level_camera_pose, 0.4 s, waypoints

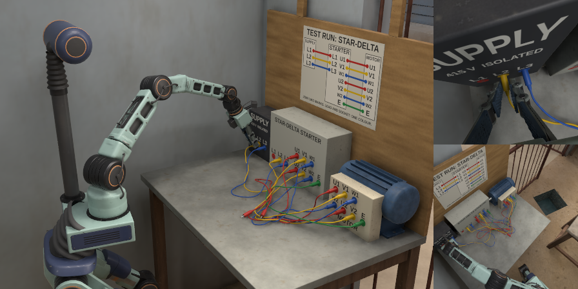R 149 873 2121, 42 87 25, 49 1 -87, 17. Base. Camera 949, 0 38 92, 100 1 0
R537718780542587525549501413017 B500500500

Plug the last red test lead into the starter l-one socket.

R535703751538593503506500400029
